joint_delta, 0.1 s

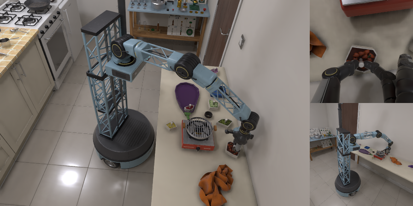R joints 17 75 12 46 -10 60 -107, 949 -173 62, -1 5 -100, -15 99 5, 9, tips 0 -18 175, 30 112 167, 0 15 177, -30 114 166. Torso joints 605. Base. Camera 732 -1133 1278, -24 65 -72, 92 40 5

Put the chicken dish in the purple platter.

R500465505540496497488491t500519491i500498502m500471485r500495503 B500500500
